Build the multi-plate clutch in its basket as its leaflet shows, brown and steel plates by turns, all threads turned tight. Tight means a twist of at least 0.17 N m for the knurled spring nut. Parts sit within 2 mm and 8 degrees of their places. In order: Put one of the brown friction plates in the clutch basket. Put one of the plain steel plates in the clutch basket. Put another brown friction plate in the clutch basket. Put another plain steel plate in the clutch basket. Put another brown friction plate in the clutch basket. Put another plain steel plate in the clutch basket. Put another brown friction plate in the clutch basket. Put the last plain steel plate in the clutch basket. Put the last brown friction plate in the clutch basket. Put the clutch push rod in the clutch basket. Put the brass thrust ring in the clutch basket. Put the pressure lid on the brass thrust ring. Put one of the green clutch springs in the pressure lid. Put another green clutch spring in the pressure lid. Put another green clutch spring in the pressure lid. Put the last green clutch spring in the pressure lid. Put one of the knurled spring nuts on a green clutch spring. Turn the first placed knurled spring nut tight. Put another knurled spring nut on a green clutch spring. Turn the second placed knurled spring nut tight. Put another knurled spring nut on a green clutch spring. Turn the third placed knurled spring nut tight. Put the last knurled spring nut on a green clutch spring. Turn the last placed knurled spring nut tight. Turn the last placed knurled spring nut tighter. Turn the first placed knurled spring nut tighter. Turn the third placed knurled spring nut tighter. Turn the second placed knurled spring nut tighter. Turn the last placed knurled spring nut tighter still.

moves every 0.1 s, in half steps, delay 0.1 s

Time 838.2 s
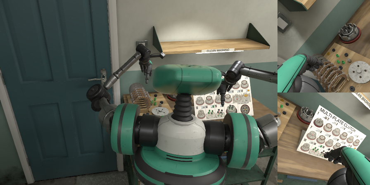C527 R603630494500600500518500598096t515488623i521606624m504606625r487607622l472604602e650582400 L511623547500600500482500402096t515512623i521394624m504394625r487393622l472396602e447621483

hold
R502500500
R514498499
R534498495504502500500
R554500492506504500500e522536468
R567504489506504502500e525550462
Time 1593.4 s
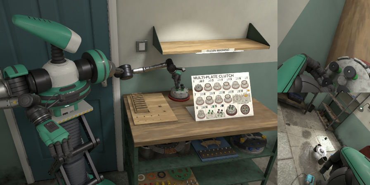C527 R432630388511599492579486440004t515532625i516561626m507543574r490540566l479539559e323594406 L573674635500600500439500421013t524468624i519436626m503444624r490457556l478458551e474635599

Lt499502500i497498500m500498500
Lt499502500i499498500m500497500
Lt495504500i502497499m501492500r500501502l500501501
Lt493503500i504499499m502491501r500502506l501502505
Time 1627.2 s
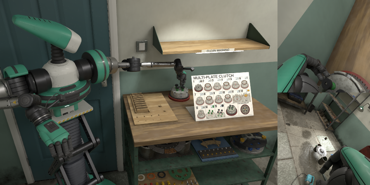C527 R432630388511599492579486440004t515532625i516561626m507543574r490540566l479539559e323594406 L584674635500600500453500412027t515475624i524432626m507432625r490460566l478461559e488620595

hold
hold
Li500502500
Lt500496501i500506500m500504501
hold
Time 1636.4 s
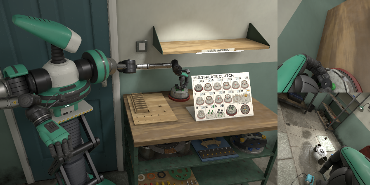C527 R433630388511599492579486440004t515532625i516561626m507543574r490540566l479539559e323594406 L584674624500600500426500433016t515469624i523439625m506438625r490460563l479460556e480625600

Li498513496r500500497l500500498
hold
Lr500499497l500500498
L500500500500512500500
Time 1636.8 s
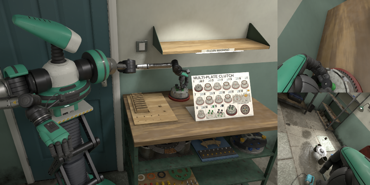C527 R433630388511599492579486440004t515532625i516561626m507543574r490540566l479539559e323594406 L584674624500600500426500433016t515469624i524439625m507438625r490460559l479460554e480625600

L500500500500526500500
L500498500500536500500i498512495r499499498l500499498
L500500500500538500500
L500500500500538500500
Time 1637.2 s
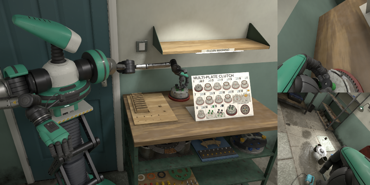C527 R433630388511599492579486440004t515532625i516561626m507543574r490540566l479539559e323594406 L584674624500600500415500448016t516470624i524439625m507438624r490458557l478459552e479626600

L499498497500538500500e494498506
L501498498498528499500t500475490i498513495r500499499l500499500
Lt500472489i497515495m499514494
L501498498500504500500t501468486i497516494m499515493
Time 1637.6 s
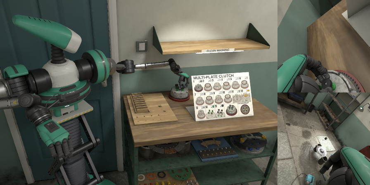C527 R433630388511599492579486440004t515532625i516561626m507543574r490540566l479539559e323595406 L584674624500600500405500468016t517469624i524439625m507439624r490458556l478458551e478626601

Lt501466484i497518493m498516492r500499500
hold
Li497517493
L500500500500510500500
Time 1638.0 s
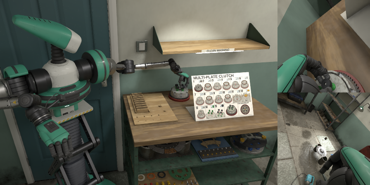C527 R433630388511599492579486440004t515532625i516561626m507543574r490540566l479539559e323594406 L584674624500600500405500469014t516469624i524440625m504439624r490457556l478458551e478626601

L500500500500524500500
L500500500500532500500t500471488i498515494m502514494
L500500500500536500500t499474490i498514495m502512495
L498500499500536500500t499471488i498515494m501514494
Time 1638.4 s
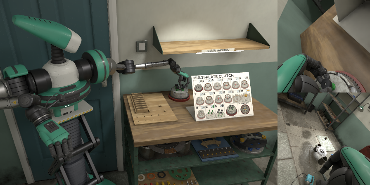C527 R433630388511599492579486440004t515532625i516561626m507543574r490540566l479539559e323594406 L584674624500600500401500485015t516469624i523440625m506439625r490457556l478458551e479626601

L499500497500536500500t500467485i497517493m499516492
L499500497500526500500t500466484
hold
Lt499467485
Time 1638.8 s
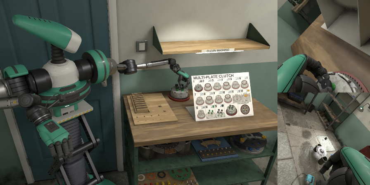C527 R433630388511599492579486440004t515532625i516561626m507543574r490540566l479539559e323594406 L584674624501600500400501506015t516469624i523439625m505439624r490457556l478458551e481625599

hold
Lt499470487i498516493m500514493
L500500500t499486495i500507497m501507497
L501500503499502502500t500501500i500499500m501500500
Lm500499500
Lt499501500i499499500m499498500
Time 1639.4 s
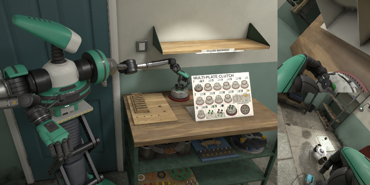C527 R432630388511599492579486440004t515532625i516561626m507543574r490540566l479539559e323594406 L584674624500600500400500507018t517471624i523438625m505438625r490457556l478458551e482625598

Lt499501500i500498500m500498500
Lt499502500i500496500m500496500
L499500502t499502499i500497500m500498500
hold
Lt500501500m501499500r500501502l500501501
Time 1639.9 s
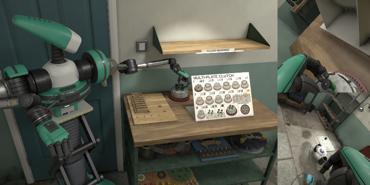C527 R433630388511599492579486440004t515532625i516561626m507543574r490540566l479539559e323594406 L584674624500600500400500507024t516473624i522434625m504435625r490457556l478458551e482625598

Lt499500501i501499500r500502506l501502505
hold
Lr500501504
Lt500501500m500499500
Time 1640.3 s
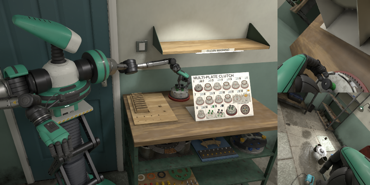C527 R433630388511599492579486440004t515532625i516561626m507543574r490540566l479539559e323594406 L584674624500600500400500507025t516474624i523433625m505434625r490459560l478460554e482625598

L500500500500494500500l500500501
L500498500500486500500
L500498500500468500500
L500500500501446498500
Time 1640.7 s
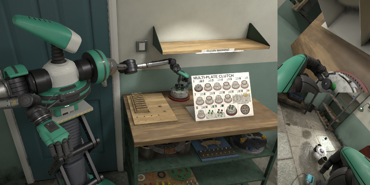C527 R433630388511599492579486440004t515532625i516561626m507543574r490540566l479539559e323594406 L584674624500600500400500502026t515474624i523433625m505433625r490459562l478460557e482625599

L498500499501434498500r500500501l501501501
L498498499500432500500e492490509
L500498500500430500500
L503498499501430498500i500499500r500500502l500500501
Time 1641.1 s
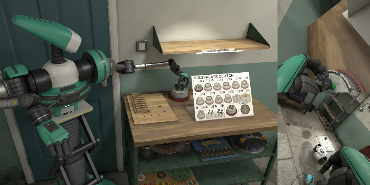C527 R433630388511599492579486440004t515532625i516561626m507543574r490540566l479539559e323594406 L584674624500600500406500467027t516474624i523433625m505433625r490459563l479461557e478626601

L503500499501452498500m501499500
Ll500500501
Lr500500501l500500501
Lt499500500
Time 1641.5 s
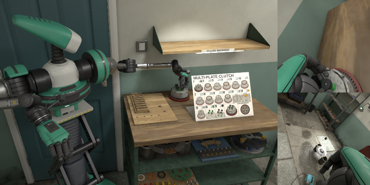C527 R433630388511599492579486440004t515532625i516561626m507543574r490540566l479539559e323594406 L584674624500600501426501432027t516475624i523432625m506432625r490459565l478461559e480624600

hold
hold
Lt500497500i500503500m500503500
Lt500496500i500504500m500504500
Lt500496500i500504500
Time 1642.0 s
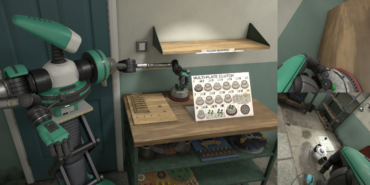C527 R433630388511599492579486440004t515532625i516561626m507543574r490540566l479539559e323594406 L584674624500600501426501433025t515473624i523434625m506434625r490459566l478461559e480624600

Lt500501500i500504500m500504500
Li500504500m500504500
Li500505500m500504500
Lt500496500i500501500m500501500
Lt502482495i499507497m499506497r500500499l501500499
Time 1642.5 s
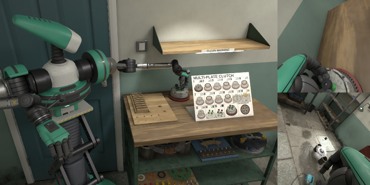C527 R433630388511599492579486440004t515532625i516561626m507543574r490540566l479539559e323594406 L585674625500600501426501433021t515474624i524438626m506438625r490459566l478461559e480624600

Lt503469488i498514494m499512493r500500497l501500497
Lt504464484i497517493m499516492
Lt504466485i497517493r500500497l501500497
Lt504465485i497518493m499516493r500500497
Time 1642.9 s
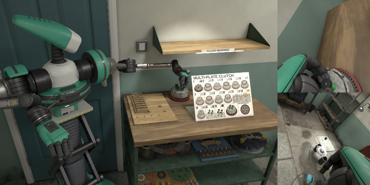C527 R433630388511599492579486440004t515532625i516561626m507543574r490540566l479539559e323594406 L584674624500600501426501433016t515470624i524439625m506439624r490459563l479461557e480624600

Ll501499498
Lm500516492r500500497l500500498
hold
L499498502499504502500t504465484r500499497l500500498
L500498500500518500500
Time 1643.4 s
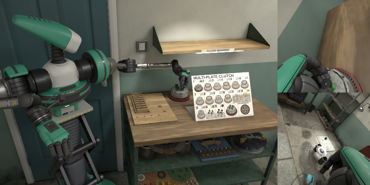C527 R433630388511599492579486440004t515532625i516561626m507543574r490540566l479539559e323594406 L584674624500600501426501433015t515470624i525440625m505440624r490460559l479461554e480624600

L500498500500532500500
L500498500498538499500r499499499l500499499
L501498498498540499500t503470487i496517493m500512494r499499499
L500498496500540500500t502473490i496516494m501510496l500499499
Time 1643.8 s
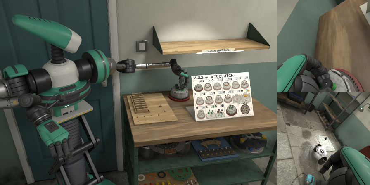C527 R433630388511599492579486440004t515532625i516561626m507543574r490540566l479539559e323594406 L584674625500600500415500448014t515469624i525439625m505441624r490458557l479460552e479625601

L500498496500534500500t502469487i496518493m501511495r500499499l500499499
L500500496500520500500t502466485i497521492m500513494
Li497521491m499513493
Lt501466484
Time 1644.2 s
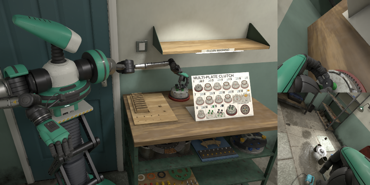C527 R433629388511599492579486440004t515532625i516561626m507543574r490540566l479539559e323594406 L584674625500600500405501468015t517469624i524438626m506441624r490457556l478459551e478626601

hold
L500498496499504502500
L499498497499518502500
L501500498499530502500
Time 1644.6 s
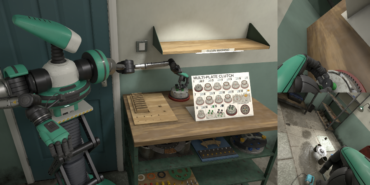C527 R433630388511599492579486440004t515532625i516561626m507543574r490540566l479539559e323594406 L584674625500600501405500469015t516469624i522438626m505441624r490457556l478459551e478626601

L499500497498536499500t500467485i498522491
L499498497498536499500
L500500496499536502500
L500498496499532502500t497467485
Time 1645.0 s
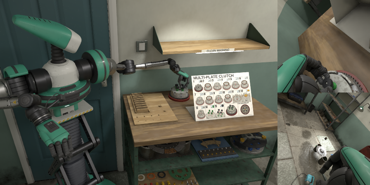C527 R433630388511599492579486440004t515532625i516561626m507543574r490540566l479539559e323594406 L584674625501600500400501492014t518469624i525438626m505442624r490457556l478459551e479626600

L500498496500520500500
hold
Lt495467485m501511494
hold
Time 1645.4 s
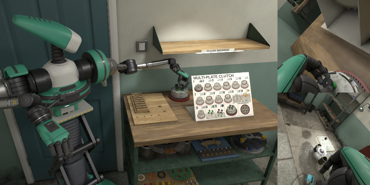C527 R433630388511599492579486440004t515532625i516561626m507543574r490540566l479539559e323594406 L584674625501600500400501506013t519468624i525438625m505442624r490457556l478459551e482625599

Lt496478492i497514495m501508497
Lt499495498i499503499m500502499
Lt500501500i500499500m499499500
L500500493t500501500i500499500m499498500
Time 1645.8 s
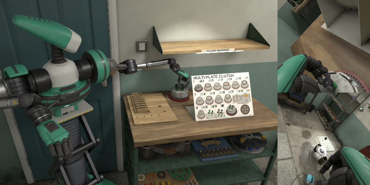C527 R433630388511599492579486440004t515532625i516561626m507543574r490540566l479539559e323594406 L584674625501600500400501506015t519470624i525437626m505442624r490457556l478459551e482625599

Lt500501500i500498500m500498500
L499500497499500502500t500501500i500497500m500498500
Lt500503500i500496500m500496500
hold
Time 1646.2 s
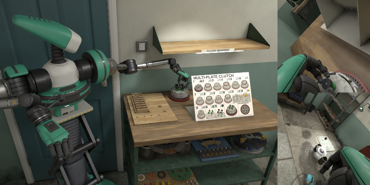C527 R433630388511599492579486440004t515532625i516561626m507543574r490540566l479539559e323594406 L584674625501600500400501507020t519472624i525435626m504439624r490457556l478459551e482625598

Lm500497500
Lt499500500m501498500r500501502l500501501
Lt498500500i499500500r500503503l501503503
Lt497500500m501498501r500502506l501502505
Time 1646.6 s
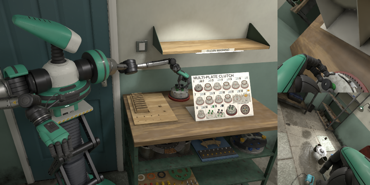C527 R433630388511599492579486440004t515532625i516561626m507543574r490540566l479539559e323594406 L584674624500600500400500507025t518474624i525432626m505435624r490458557l478459551e482625598

hold
Ll500500503
Lr500500502
hold
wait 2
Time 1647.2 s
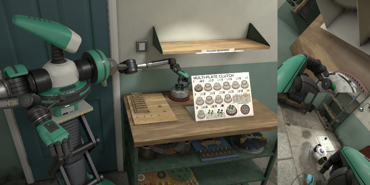C527 R433630388511599492579486440004t515532625i516561626m507543574r490540566l479539559e323594406 L584674624500600500400500507026t516474624i524432626m505433625r490460563l478461557e482625598

L500500500500492500500m501499500r500500501l501500501
L500500500500482500500i499500500r500500502l501500502e487500511
L500498500500462500500
L499498502500442500500
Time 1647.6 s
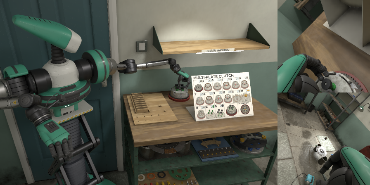C527 R433630388511599492579486440004t515532625i516561626m507543574r490540566l479539559e323594406 L584674624500600500400500497027t516474624i524432626m506433625r490460565l479461558e481625599

L500498500501432498500t499501501r500500501l500500501
L501500498501430498500
L501500498500430500500
L500498500500436500500
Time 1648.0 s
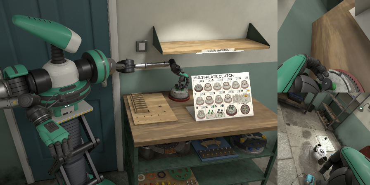C527 R432630388511599492579486440004t515532625i516561626m507543574r490540566l479539559e323594406 L584674624500600500410500457027t515475625i524432626m506432625r490460566l479461559e478625602

L500498500500460500500
L500500500500486500500
hold
L500498500500502500500
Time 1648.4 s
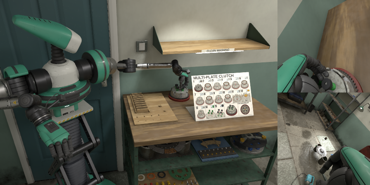C527 R433630388511599492579486440004t515532625i516561626m507543574r490540566l479539559e323594406 L584674624500600500426500432028t515475625i524432626m506432625r490460566l479461560e480624600

hold
hold
Lt500495500i500504500m500503500
Lt500493500i500506500m500505500
Lt500493500i500506500m500505500
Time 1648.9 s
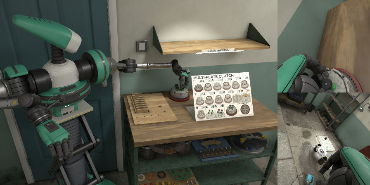C527 R433630388511599492579486440004t515532625i516561626m507543574r490540566l479539559e323594406 L584674624500600500426500433026t515474625i524433626m506433625r490460566l479461560e480624600

Lt500499499i500506500m500505500
Lt501491498i500504499m500503499
Lt502476492i498511496m499510496r500500498l500499498
Lt504463484i497517493m499515492r500500497l501500497
Lt505460480i497518492m499517491r500500497l501499497
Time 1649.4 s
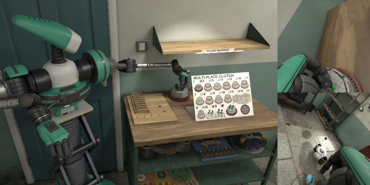C527 R433630388511599492579486440004t515532625i516561626m507543574r490540566l479539559e323595406 L584674624500600500426500433017t515470625i524439626m506438625r490460565l479461559e480624600

Lt505460480i497519492m500518491r500500497l501499497
Lr500500497
Lr500500497l500500498
Lt503461481i495519492r500500497l500500498
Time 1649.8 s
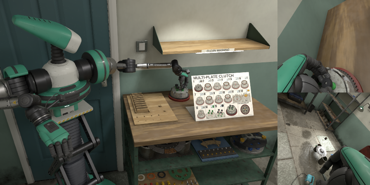C527 R432630388511599492579486440004t515532625i516561626m507543574r490540566l479539559e323594406 L584674625500600500426500433015t516468625i525439625m508438625r490460561l479460555e480624600

hold
L503498499500504500500r500499497l500499498
L501498498500516500500
L500498500500530500500e488500509
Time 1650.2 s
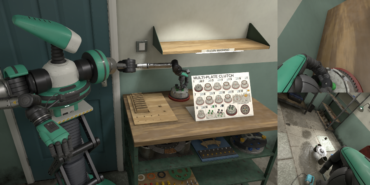C527 R433630388511599492579486440004t515532625i516561626m507543574r490540566l479539559e323594406 L584674624500600500426500433015t516469625i524439625m508438625r490459558l479460553e480624600

L500498500500538500500r499499499l500499499
L501498498498538499500
L501500498498538499500
L502498497500538500500t499460480m497516492r500499499
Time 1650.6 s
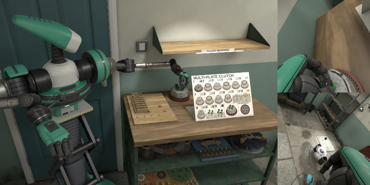C527 R433630388511599492579486440004t515532625i516561626m507543574r490540566l479539559e323594406 L584674625500600500412500452015t520469625i524439625m508439625r490458556l478458551e478624602

L500498496500524500500
hold
Lt496461481
hold
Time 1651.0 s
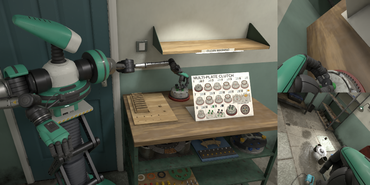C527 R433630388511599492579486440004t515532625i516561626m507543574r490540566l479539559e323594406 L584674624500600500405500468014t521468625i524438625m505440625r490457556l478458551e478625602

L501500498500504500500
L501500498500516500500t495462481
L501500498500528500500
L501500498500534500500t494462481
L499500497500536500500
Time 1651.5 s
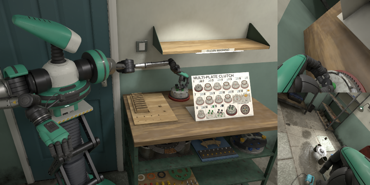C527 R432630388511599492579486440004t515532625i516561626m507543574r490540566l479539559e323594406 L584674624500600500403500478014t521468625i524438626m505440624r490457556l478458551e478625601

L499500497500538500500t492462481
L499498497499536502500
L501498498497524501500t489463481m501515492
hold
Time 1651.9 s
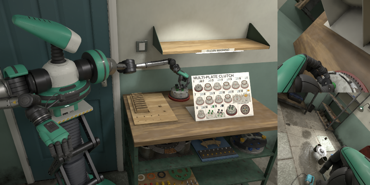C527 R432630388511599492579486440004t515532625i516561626m507543574r490540566l479539559e323594406 L584674624500600501400500502012t524466624i524438625m504440625r490457556l478458551e481625599

L502498497500502500500t487464481
hold
hold
L501500498t492471487i497515495m501513494
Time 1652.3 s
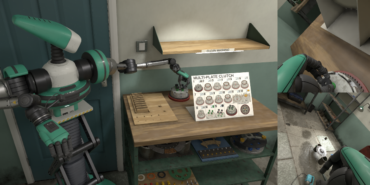C527 R432630388511599492579486440004t515532625i516561626m507543574r490540566l479539559e323594406 L584674624500600500400500506012t522466624i524439625m504440625r490457556l478458551e482624599

L502500501t495490497i499505498m501504498
Lt500501500i500499500m500499500
Lt500501500i500499500m500498500
Lt500501500i500498500m500498500
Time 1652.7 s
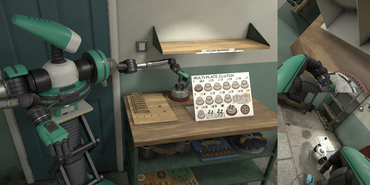C527 R432630388511599492579486440004t515532625i516561626m507543574r490540566l479539559e323594406 L584674624501600500400501506014t523468625i524438625m504440625r490457556l478458551e482624599

Lt499501499i500497500m500498500
Lt498505499i500494500m500494500r500501501l500501501
Lt494505500i500496500m501495501r500503503l500500503
Lt492504500m502497501r500502506l500501504
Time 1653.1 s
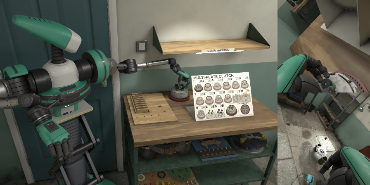C527 R433630388511599492579486440004t515532625i516561626m507543574r490540566l479539559e323594406 L584674624500600500400500507021t523471624i524434625m503436625r490458556l478458551e482624599

Lt495501500l501503504
Lt496500500i499500500m502500500r500500503l501502504
Lt499500500r500500502l501501504
Lm501499500r500500502
